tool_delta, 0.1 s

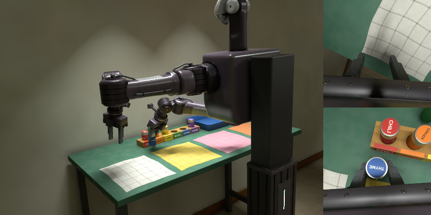R -85 516 1522, -39 87 31, 62 0 79, 39. L -239 439 1289, -10 99 14, 80 16 -58, 52. Base. Camera 1412, -1 23 97, 100 6 0

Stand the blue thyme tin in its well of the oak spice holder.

R510514476499500502494 L500500500 B500500500
